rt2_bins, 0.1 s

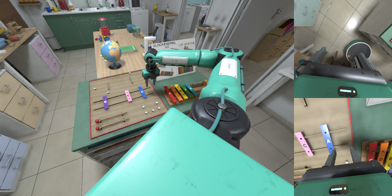R 480 -487 95, -1 0 -100, -43 -90 1, 46. L 442 446 318, 0 0 -100, 0 -100 0, 110. Base. Head -46 48. Camera 108 -57 580, 46 -48 -75, -72 -69 0

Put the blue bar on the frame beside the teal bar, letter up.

0 138 138 123 128 129 130 148 128 128 128 128 128 128 0 128 128 128 128 128
